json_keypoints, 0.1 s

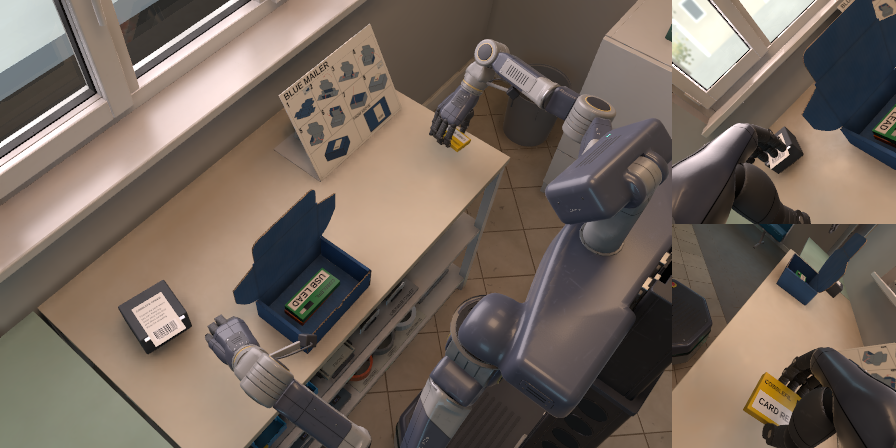R 520 -396 99, 0 0 -100, 10 99 0, 46, tips 16 13 124, 21 74 125, 4 74 126, -12 73 121, -28 88 110. L 462 429 222, 20 -5 -98, -94 25 -21, 79, tips 15 0 125, 21 -94 126, 4 -94 125, -13 -95 122, -28 -95 107. Base. Camera -34 722 1458, 37 -43 -83, -75 -66 1
{"right": {"points": [520.1, -396.5, 218.6, 517.0, -429.0, 98.5, 523.8, -363.8, 98.6], "thumb": [15.8, 13.1, 124.3], "index": [21.0, 73.6, 125.4], "middle": [3.9, 73.6, 125.6], "ring": [-12.4, 73.5, 121.3], "little": [-27.9, 87.8, 109.7]}, "left": {"points": [437.8, 435.5, 339.7, 415.1, 442.0, 212.0, 508.9, 416.9, 232.6], "thumb": [15.4, 0.3, 124.6], "index": [20.8, -94.0, 125.8], "middle": [4.2, -93.9, 125.5], "ring": [-12.5, -94.7, 122.0], "little": [-28.0, -95.3, 106.9]}, "base": [0.0, 0.0, 0.000]}

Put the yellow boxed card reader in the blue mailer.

{"right": {"points": [518.4, -411.5, 250.9, 515.7, -436.4, 130.8, 520.9, -385.7, 131.0], "thumb": [17.3, 42.7, 118.4], "index": [20.1, 56.2, 121.4], "middle": [4.2, 64.5, 123.4], "ring": [-12.0, 69.8, 120.4], "little": [-28.0, 89.0, 109.7]}, "left": {"points": [438.1, 435.5, 339.6, 415.4, 441.9, 211.9, 509.1, 416.8, 232.5], "thumb": [15.5, 0.6, 124.6], "index": [20.8, -94.1, 125.8], "middle": [3.5, -93.7, 125.5], "ring": [-12.5, -94.4, 121.9], "little": [-28.0, -95.0, 107.1]}, "base": [-0.1, -0.1, 0.000]}
